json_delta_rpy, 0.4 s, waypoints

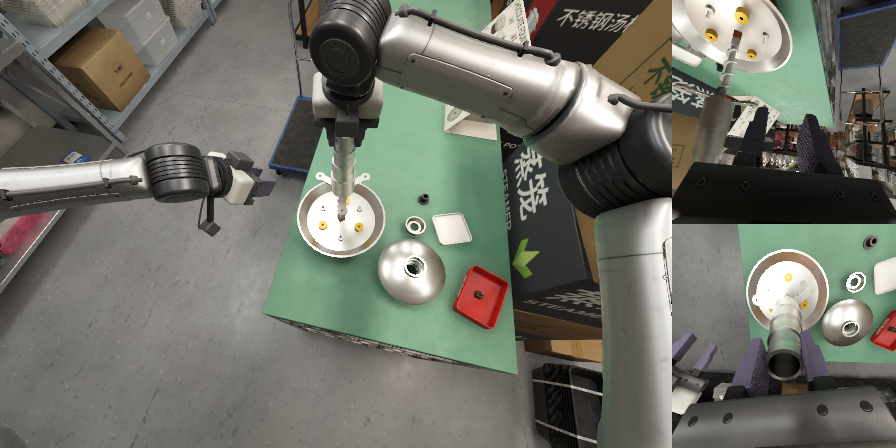R 553 8 386, 17 1 -99, 4 -100 0, 35. L 521 179 276, 50 -41 -77, 64 77 0, 33. Base. Camera 221 4 716, 43 3 -90, 6 -100 0

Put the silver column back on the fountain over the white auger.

{"right": {"position": {"x": 0.1, "y": 0.2, "z": -84.6}, "rotation": {"roll": 0.0, "pitch": 0.1, "yaw": 0.0}, "grip": 0.01}, "left": {"position": {"x": -0.2, "y": 0.0, "z": -0.1}}, "base": {"forward": 0.0, "left": -0.1, "turn_left": 0.0}}
